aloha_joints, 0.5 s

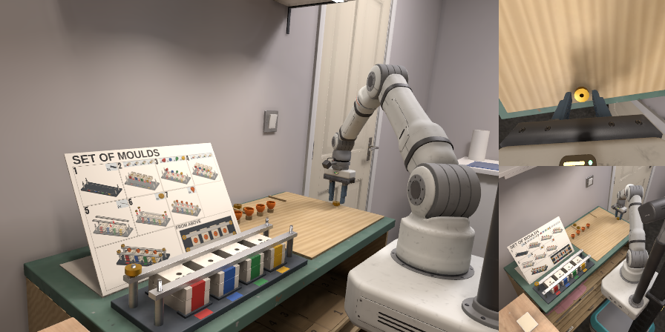R joints 44 49 81 0 50 -131, 516 -439 915, 0 0 -100, 100 -6 0, 38. Torso joints 545. Base. Camera -123 848 1286, 64 -75 -18, -75 -66 6
[0.766, 0.854, 1.420, 0.000, 0.866, -2.279, 0.35, 0.545, 0.000, 0.000, 0.000]

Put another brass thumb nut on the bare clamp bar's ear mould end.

[0.767, 0.874, 1.422, 0.000, 0.844, -2.276, 0.19, 0.545, 0.000, 0.000, 0.000]
